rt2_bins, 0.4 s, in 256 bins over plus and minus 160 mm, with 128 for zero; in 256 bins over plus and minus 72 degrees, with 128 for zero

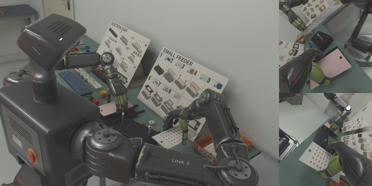R 401 -201 919, -6 2 -100, 16 99 1, 78, tips 16 0 125, 21 93 126, 4 93 125, -13 93 122, -27 90 109. L 451 179 844, -5 0 -100, 24 97 -1, 80, tips 15 0 125, 21 -95 126, 4 -95 126, -12 -95 122, -27 -91 108. Base. Camera -315 -624 1563, 66 56 -50, 67 -74 5

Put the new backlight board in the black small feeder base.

0 125 177 143 127 128 77 87 127 128 127 128 128 128 128 128 128 128 128 128 128 128 128 128 128 128 128 128 128 84 128 128 128 128 128 128 128 128 128 128 128 128 128 128 128 128 128 128
